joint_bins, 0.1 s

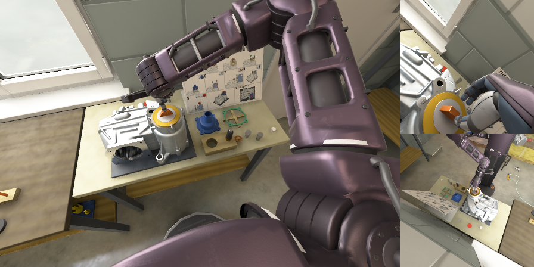R joints 112 25 -118 115 61 -71 103, 503 -39 964, 0 -4 -100, 100 -9 1, 27, tips 12 19 105, 20 59 106, 5 58 105, -8 34 55, -18 33 50. Torso joints 639. Base. Head -20 57. Camera 117 -26 1347, 52 -19 -84, -34 -94 0

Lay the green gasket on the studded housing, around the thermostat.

128 128 128 128 128 128 128 183 128 114 128 128 142 126 128 139 128 127 129 138 128 127 132 128 128 128 128 128 128
